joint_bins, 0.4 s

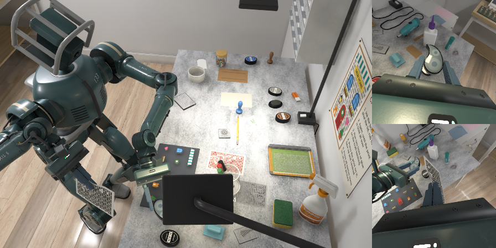R joints 123 75 -84 126 84 -87 -128, 435 -300 304, 70 0 -71, 0 -100 0, 0. L joints 93 -3 -87 70 -124 50 46, 595 -197 184, 63 -52 -57, -64 -77 0, 46. Torso joints 269. Base. Camera 940 -565 1086, -37 57 -73, 85 53 -2

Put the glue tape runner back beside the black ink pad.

128 128 128 128 128 128 128 1 128 128 128 128 128 128 128 85 128 133 124 98
